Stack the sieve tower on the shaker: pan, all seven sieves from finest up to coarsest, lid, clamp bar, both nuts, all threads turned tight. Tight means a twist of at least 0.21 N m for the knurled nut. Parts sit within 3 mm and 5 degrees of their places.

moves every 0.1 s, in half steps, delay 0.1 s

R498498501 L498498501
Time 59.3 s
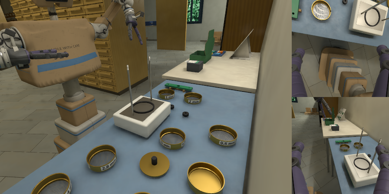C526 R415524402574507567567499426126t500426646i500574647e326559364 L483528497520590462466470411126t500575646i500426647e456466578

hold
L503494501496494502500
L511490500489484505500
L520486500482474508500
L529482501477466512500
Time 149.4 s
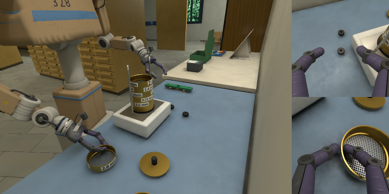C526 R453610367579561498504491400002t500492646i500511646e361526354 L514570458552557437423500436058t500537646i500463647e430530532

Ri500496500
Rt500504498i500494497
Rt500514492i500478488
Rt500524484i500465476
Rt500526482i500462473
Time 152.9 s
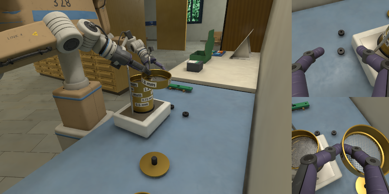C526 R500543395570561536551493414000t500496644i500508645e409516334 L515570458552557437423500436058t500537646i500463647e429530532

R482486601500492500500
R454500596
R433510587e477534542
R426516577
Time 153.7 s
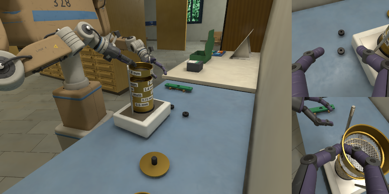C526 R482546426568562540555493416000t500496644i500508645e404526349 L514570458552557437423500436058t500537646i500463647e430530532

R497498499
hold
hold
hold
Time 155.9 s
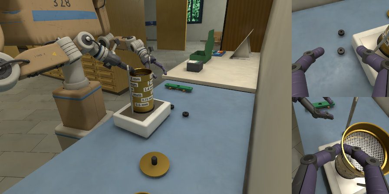C526 R482555425569561539554493416000t500496644i500508645e401526348 L514570458552557437423500436058t500537646i500463647e430530532

hold
R494498502t500518490i500469481
Rt500506497i500488495
Rt500499500i500501500
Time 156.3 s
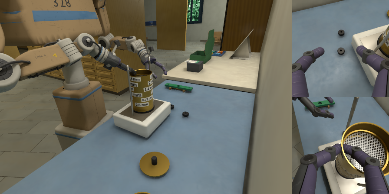C526 R481555425569561539554493416000t500496645i500508646e401527348 L514570458552557437423500436058t500537646i500463647e430530532

R498498501t500497500i500503500
Rt500495500i500504500
hold
Ri500502500
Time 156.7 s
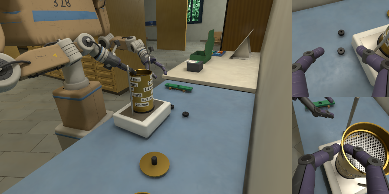C526 R481555425569561539554493416005t500491645i500512646e401527348 L515570458552557437423500436058t500537646i500463647e430530532

Rt500496500
Rt500496501i500501501
Rt500496501i500501501
Ri500501501
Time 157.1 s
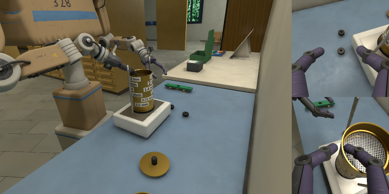C526 R481555425569561539554493416012t500486646i500514647e401527348 L515570458552557437423500436058t500537646i500463647e430530532

Ri500501500
Rt500499500
R497496499
R497488499
R498478501
R498464501
R501456497t500498500i500502500
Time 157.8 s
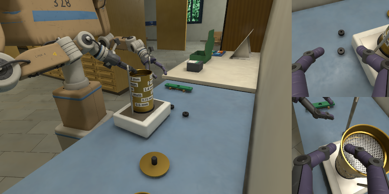C526 R482552425569561539554493416013t500485646i500515647e402526348 L514570458552557437423500436058t500537646i500463647e430530532

R516454480500502500500
R533456460502502499500e531482485
R548468439501504497500e535474470
R556480422501508497500e529470462
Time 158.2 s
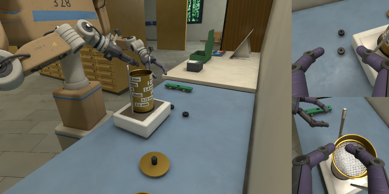C526 R487542419570560539553493416017t500483646i500516647e408523345 L515570458552557437423500436058t500537646i500463647e430530532

R555486409502512499500
R546490404500514500500
R532502402500518500500
R519514401499524498500
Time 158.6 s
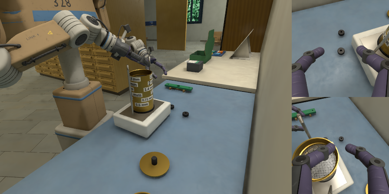C526 R499540399574559532545492411017t500483646i500517647e408518336 L515570458552557437423500436058t500537646i500463647e429530532

R508530401499526498500
R499544405500526500500
R491554412499526498500e446502486
R488560416497526499500e449502493
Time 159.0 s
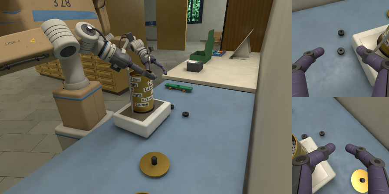C526 R501548377578559518527493404017t500483646i500517647e397517331 L514570458552557437423500436058t500537646i500463647e429530532

R487562419497524499500e456504499
R484564422499524498500e462506503
R484568420499524498500
R484566420498522501500
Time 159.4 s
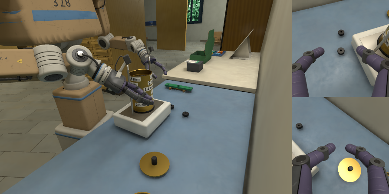C526 R498563359580559503510493401017t500483646i500517647e388518331 L514570458552557437423500436058t500537646i500463647e429530532

R485566417498520501500
R485564419499520498500
R484566422499520498500
R486564421498518501500e508508510
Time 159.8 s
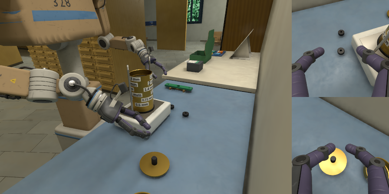C526 R495578340580559491494492400017t500483646i500517647e386520333 L514570458552557437423500436058t500537646i500463647e430530532

R487564423498518501500e518508512
R488564429500516500500e523510519
R489556444500512500500e526512520
R491544463500510500500e525510518
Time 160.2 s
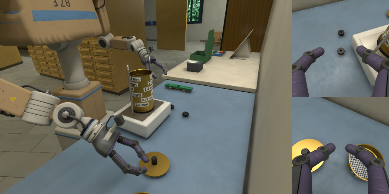C526 R493593323578559481483492402017t500483646i500517647e390522336 L514570458552557437423500436058t500537646i500463647e429530532

R495522483
R497504497498502501500
R499498503
hold
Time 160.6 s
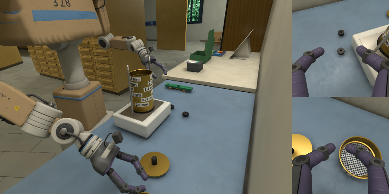C526 R492597319578559478479492403017t500483646i500517647e392522338 L514570458552557437423500436058t500537646i500463647e429530532

R500500500
R504514498
R506528498
R506534498
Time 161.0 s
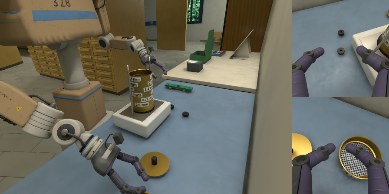C526 R493600319578559478479492403017t500483646i500517647e396523340 L514570458552557437423500436058t500537646i500463647e429530532

R502534499
R498532501
R498528501
R498514501
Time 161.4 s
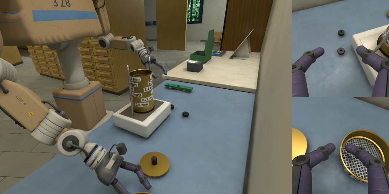C526 R494608318578559478479492402017t500483646i500517647e404525346 L514570458552557437423500436058t500537646i500463647e429530532

hold
hold
Rt500504500i500495500
R498498501
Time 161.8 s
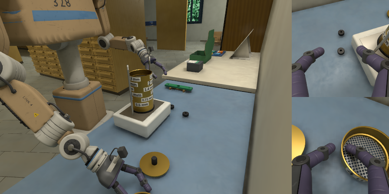C526 R494610318578559478479491403016t500484646i500516647e405525346 L514570458552557437423500436058t500537646i500463647e429530532

R498498501t500504500i500495500
Rt500504500i500495500
Rt500504500i500495500
Rt500504500i500495500
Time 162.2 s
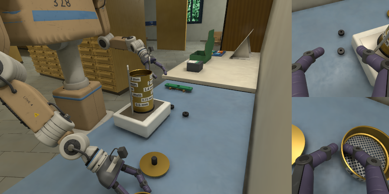C526 R494610318578559478479491403004t500489646i500510647e405525347 L514570458552557437423500436058t500537646i500463647e429530532

Rt500504501i500494500
Rt500504500
Rt500504498i500492496
Rt500515491i500477486
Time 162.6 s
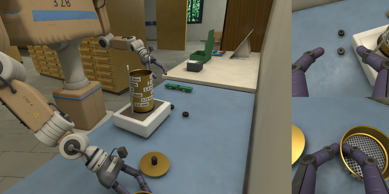C526 R494610318578559478479491403000t500492646i500507648e405525347 L514570458552557437423500436058t500537646i500463647e429530532

Rt500524485i500464474
Rt500527482i500462471
Rt500526483
Ri500462472
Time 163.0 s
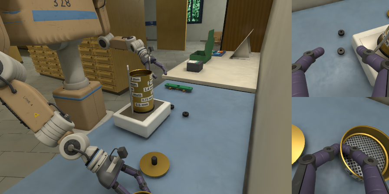C526 R494610318578559478479491403000t500494645i500506646e405525347 L514570458552557437423500436058t500537646i500463647e429530532

hold
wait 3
R499494503
hold
hold
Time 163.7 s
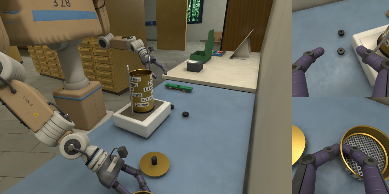C526 R494609318578559478479491403000t500494645i500506646e404525346 L514570458552557437423500436058t500537646i500463647e429530532

hold
R498488501
R498472501
R498442501
R498416501
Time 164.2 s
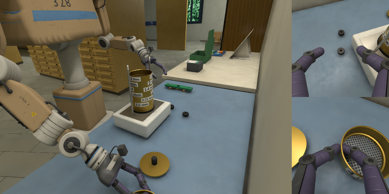C526 R494605318577559478479492403000t500494644i500506646e397524342 L515570458552557437423500436058t500537646i500463647e429530532

R498412501e450476449
R499424503e467476458
R501454502
R500480500
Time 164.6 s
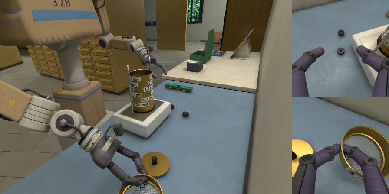C526 R493589318577559478479491403000t500494644i500506646e389520333 L514570457552557437423500436058t500537646i500463647e429530532

hold
hold
R503478527500494500500
R508460555500488500500
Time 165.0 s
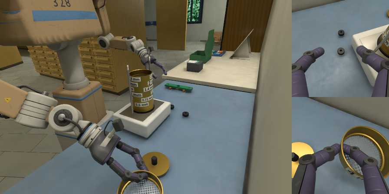C526 R494588319578559479480492402000t500494644i500506646e388519333 L514570457552557437423500436058t500537646i500463647e429530532

R513446573499486498500
R515440581499484498500
R513438583500482500500e502492490
R512438586500480500500e510492492
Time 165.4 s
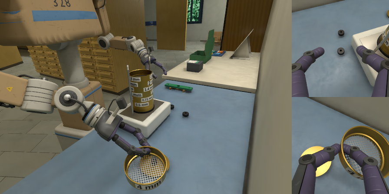C526 R497576335580559487491492401000t500494644i500506646e387518331 L514570458552557437423500436058t500537646i500463647e429530532

R513438583500482500500e514496496
R512440584500482500500e520500500
R511440587500480500500e522502501
R510442585500480500500e528502504
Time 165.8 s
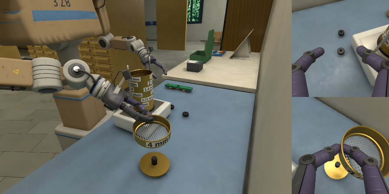C526 R500564354580559499505492400000t500494644i500506646e390518331 L514570457552557437423500436058t500537646i500463647e429530532

R510442585500480500500e532502508
R509444588502480499500e538504512
R508448590502480499500e541504515
R506452591500480500500
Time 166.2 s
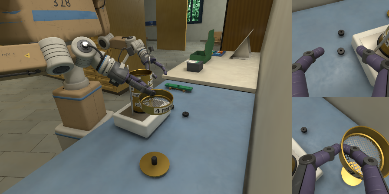C526 R502552373580559511519492402000t500494644i500506646e398519334 L514570458552557437423500436058t500537646i500463647e429530532

R503456594500478500500
R499462596500476500500
R490468595500476500500
R477474594501478502500e536504528
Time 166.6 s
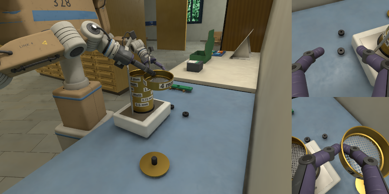C526 R502543394577559524535492407000t500494644i500506646e407521341 L515570458552557437423500436058t500537646i500463647e429530532

R461480592501478502500e524506527
R447488585500478500500e508510525
R438494578502480499500e494514522
R434498571502482499500t500524485i500461471
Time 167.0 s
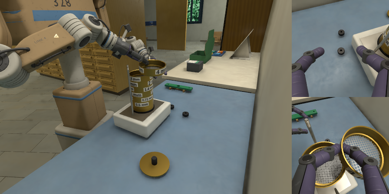C526 R493540414572559536550492414000t500494644i500506646e409523346 L515570458552557437423500436058t500537646i500463647e429530532

R443504555500486500500
R455508538500490500500
R475506519
hold
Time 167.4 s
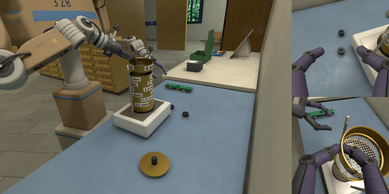C526 R482541425568559543557493419000t500494644i500506646e405526349 L514570458552557437423500436058t500537646i500463647e430530532

hold
hold
hold
hold
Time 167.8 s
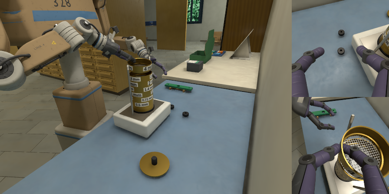C526 R482541426568559543557493418000t500494644i500506646e404526349 L515570458552557437423500436058t500537646i500463647e430530532

R496498500
hold
hold
R497498499
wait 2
R496502500
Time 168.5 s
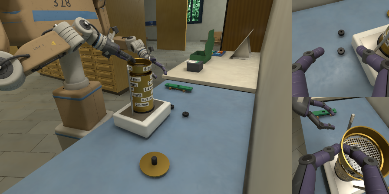C526 R482542425568559543557493418000t500494644i500506646e404526349 L515570458552557437423500436058t500537646i500463647e430530532

R496506500499500498500
R496510500
R497514499
R497512499
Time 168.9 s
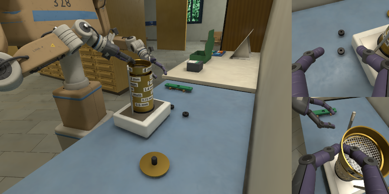C526 R482544425569559543557492419000t500494644i500506646e402527349 L514570458552557437423500436058t500537646i500463647e429530532

R497510499
R501508497
R502508495
R500508496
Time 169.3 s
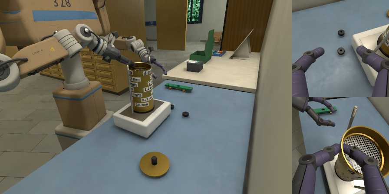C526 R482546425569559543558492419000t500494644i500506646e401527349 L514570458552557437423500436058t500537646i500463647e430530532

R497510499
R496506500
R496502502
Re506498498
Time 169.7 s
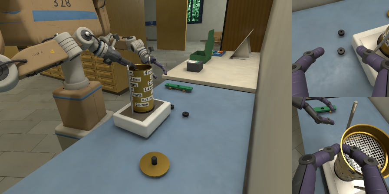C526 R482549425569559542557492419000t500494644i500506646e399527349 L515570458552557437423500436058t500537646i500463647e430530532

R496498502t500519490i500469480
R496498502t500507497i500488495
Rt500499500i500501500
Rt500497500i500503500
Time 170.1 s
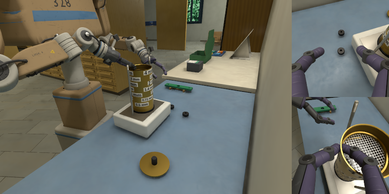C526 R482549425569559542557492418000t500493645i500506647e400527348 L515570458552557437423500436058t500537646i500463647e430530532

Rt500495499i500504499
Rt500492500i500507499
Rt500494501i500507500
Rt500497501i500505500
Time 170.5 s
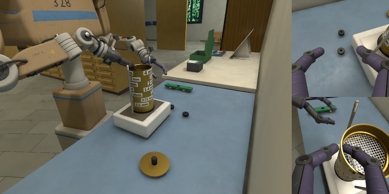C526 R482549425569559543557492419009t500486645i500512646e400527348 L515570458552557437423500436058t500537646i500463647e430530532

Ri500502501
hold
hold
R497488499t500499501i500501500
R497476499
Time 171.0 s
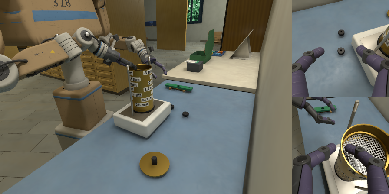C526 R482549425569559543557492419014t500485645i500516647e400527348 L515570458552557437423500436058t500537646i500463647e430530532

R498464501
R501458497t500494500i500505500
R514454477500504500500t500492500i500508500
R528456453502510499500i500507500
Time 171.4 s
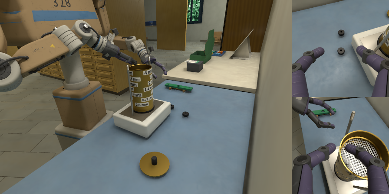C526 R482541424569559542557492418021t500481646i500518647e405525348 L514570458552557437423500436058t500537646i500463647e430530532

R541468428504516498500
R549484414504518500500
R550498407503520501500e501474456
R546512404502522499500e486480461
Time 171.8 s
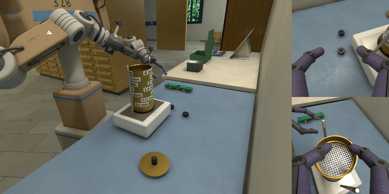C526 R493535408574557535547494412031t500476646i500524647e408520340 L515570458552557437423500436058t500537646i500463647e429530532

R539530408502522499500e469494474
R530548411501522502500
R519560416501524502500
R508572421501524502500
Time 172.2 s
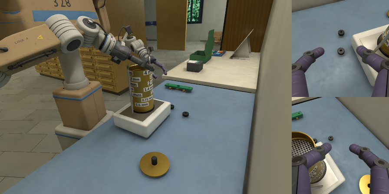C526 R501544388578558523532496405032t500476646i500524647e401520336 L514570458552557437423500436058t500537646i500463647e429530532

R501580426501524502500
R498584427502522499500
R494582433502522499500e471508508
R492584434502522499500e481508510
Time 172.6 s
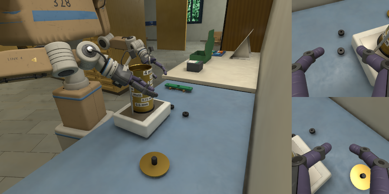C526 R502562371580559511516498401032t500476646i500524647e393522337 L514570458552557437423500436058t500537646i500463647e429530532

R490586435502520499500
R491586437500520500500
R490588439500518500500
R490586441502518499500
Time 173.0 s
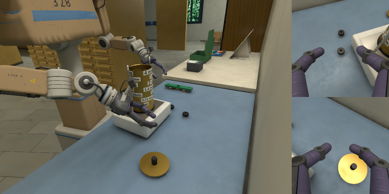C526 R501581356581559500501499400032t500476646i500524647e391524341 L514570458552557437423500436058t500537646i500463647e429530532

R492574456502514499500
R494554474500508500500
R495528489498504501500
R497508497
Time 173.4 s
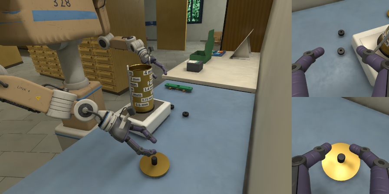C526 R500595347581559494493500400032t500476646i500524647e394526345 L515570458552557437423500436058t500537646i500463647e429530532

hold
hold
hold
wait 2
R501496502
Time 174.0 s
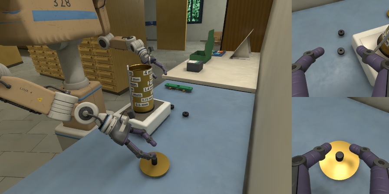C526 R500596347581559494492500400032t500476646i500524647e394526346 L514570458552557437423500436058t500537646i500463647e429530532

hold
hold
hold
R498516501
R497534499
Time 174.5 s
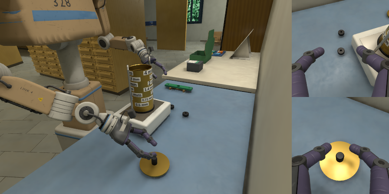C526 R500596347581559494492500400032t500476646i500524647e395527346 L514570458552557437423500436058t500537646i500463647e429530532

R499538498
R500536500
R499532503
R496526502
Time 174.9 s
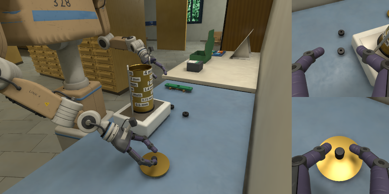C526 R500605347581559494492500400032t500476646i500524647e401528352 L515570458552557437423500436058t500537646i500463647e429530532

R498514501
hold
hold
Rt500506500i500495500
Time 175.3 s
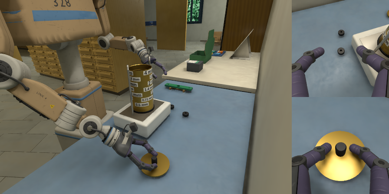C526 R500608347581559494492500400032t500476646i500524647e403528353 L514570458552557437423500436058t500537646i500463647e429530532

R497498499
Rt500506500i500495500
Rt500506500i500495500
Rt500506500i500495500
